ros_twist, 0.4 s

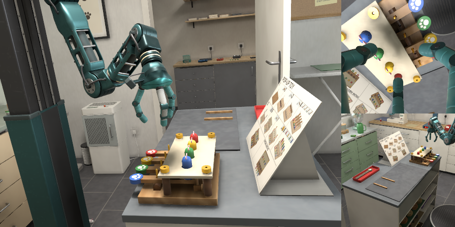R 422 -197 230, 0 0 -100, -48 88 0, 71, tips 0 -44 152, 38 22 152, -38 22 152. Base. Camera 612 -959 466, -19 94 -28, 98 17 -10

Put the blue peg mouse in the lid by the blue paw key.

finished: true
